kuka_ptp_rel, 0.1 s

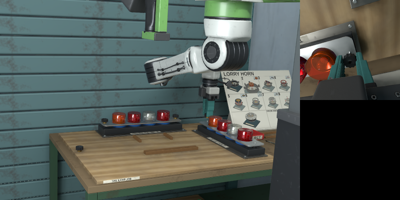R joints -14 73 82 80 -71 -95 -149, 801 -260 97, 0 0 -100, 100 -8 0, 26. Torso joints 482. Base. Camera -745 737 511, 89 -41 -20, -41 -91 5

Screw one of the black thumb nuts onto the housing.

PTP_REL {A1 0.02, A2 -0.21, A3 0.19, A4 -0.21, A5 0.19, A6 0.25, A7 0.88}
GRIP(14.6)
